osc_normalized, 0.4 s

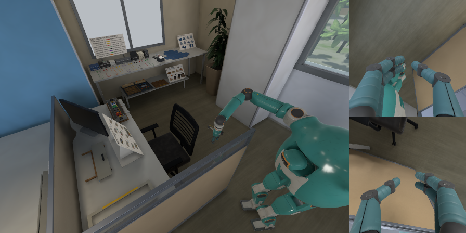R 463 -351 869, 0 -4 -100, -65 -76 3, 31, tips 0 -25 146, 12 24 146, -12 23 146. L 334 445 1118, 0 0 -100, 93 -37 0, 15, tips 0 17 145, 12 -15 146, -12 -16 147. Base. Camera 825 392 1815, -4 -75 -66, -100 8 -3

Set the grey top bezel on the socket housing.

[0.000, 0.000, 0.000, 0.000, 0.000, 0.000, 0.51, 0.000, 0.000, 0.000, 0.000, 0.000, 0.000, 0.000, 0.000, 0.000, 0.000, 0.000, 0.000, 0.000, 0.000, 0.000, 0.75, 0.000, 0.000, 0.000, 0.000, 0.000, 0.000, 0.000, 0.000, 0.000, 0.262, 0.212, 0.157]
